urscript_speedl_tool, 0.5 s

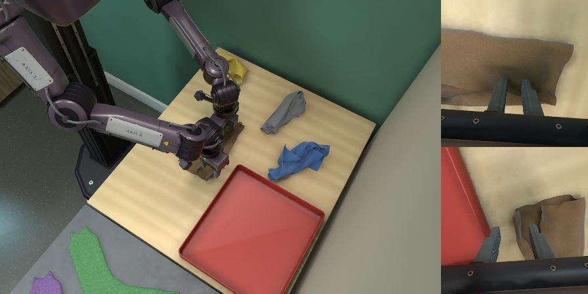R -7 1090 525, 3 100 -2, -74 4 67, 41. L 32 1122 682, 0 100 0, 53 0 85, 20. Base. Camera 1957, 2 88 48, 100 -2 0

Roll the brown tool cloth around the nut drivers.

speedl(in_tool([0.000, 0.000, 0.000, 0.00, 0.00, 0.00]), a=5) # right
rq_move(160) # right
speedl(in_tool([0.001, 0.000, 0.008, 0.00, 0.00, 0.00]), a=5) # left
rq_move(208) # left
set_base([0.000, 0.000, 0.000])
